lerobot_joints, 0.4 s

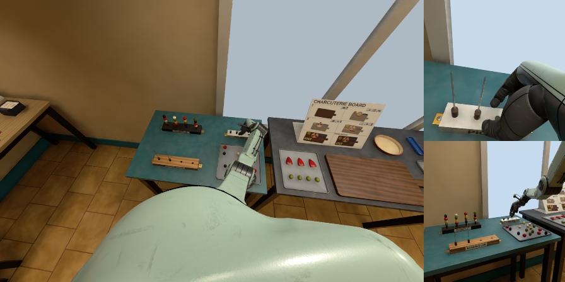R joints 47 36 46 27 -47 -8, 652 -447 74, 26 28 -93, 72 -69 -1, 13, tips 19 33 148, 21 79 150, 8 52 89, -13 49 80. Torso joints 779. Base. Camera 97 -25 927, 53 -19 -83, -34 -94 0
{"j1.pos": 46.8, "j2.pos": 35.9, "j3.pos": 45.7, "j4.pos": 27.1, "j5.pos": -47.0, "j6.pos": -7.9, "grip.pos": 12, "thumb_x.pos": 19.4, "thumb_y.pos": 33.4, "thumb_z.pos": 148.5, "index_x.pos": 20.6, "index_y.pos": 79.2, "index_z.pos": 149.9, "middle_x.pos": 8.3, "middle_y.pos": 52.4, "middle_z.pos": 89.2, "ring_x.pos": -13.4, "ring_y.pos": 48.7, "ring_z.pos": 79.9, "t1.pos": 778.8, "forward.pos": 0.0, "left.pos": 0.0, "turn_left.pos": 0.0}

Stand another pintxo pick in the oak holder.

{"j1.pos": 46.1, "j2.pos": 36.6, "j3.pos": 42.8, "j4.pos": 27.3, "j5.pos": -44.2, "j6.pos": -8.2, "grip.pos": 12, "thumb_x.pos": 19.6, "thumb_y.pos": 33.7, "thumb_z.pos": 148.5, "index_x.pos": 20.5, "index_y.pos": 79.0, "index_z.pos": 149.9, "middle_x.pos": 8.3, "middle_y.pos": 52.5, "middle_z.pos": 89.4, "ring_x.pos": -13.4, "ring_y.pos": 48.1, "ring_z.pos": 79.2, "t1.pos": 778.8, "forward.pos": 0.0, "left.pos": 0.0, "turn_left.pos": 0.0}
